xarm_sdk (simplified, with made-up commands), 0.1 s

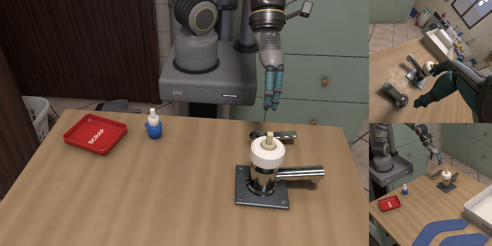R 438 186 155, 0 3 -100, 100 2 0, 73, tips 13 -3 105, 18 82 106, 4 82 105. Camera 985 105 516, -76 -12 -63, -14 99 -3
arm.set_servo_cartesian([437.6, 185.9, 154.8, -179.9, -1.9, 91.2])
arm.set_gripper_position(765)
arm.move_thumb(12.6, -3.5, 104.9)
arm.move_index(17.7, 81.7, 105.6)
arm.move_middle(3.7, 81.6, 105.4)

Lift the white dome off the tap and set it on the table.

arm.set_servo_cartesian([498.8, 184.8, 170.4, -180.0, -1.1, 88.4])
arm.set_gripper_position(768)
arm.move_thumb(12.7, -3.5, 105.0)
arm.move_index(17.6, 81.3, 105.5)
arm.move_middle(3.7, 82.3, 105.3)
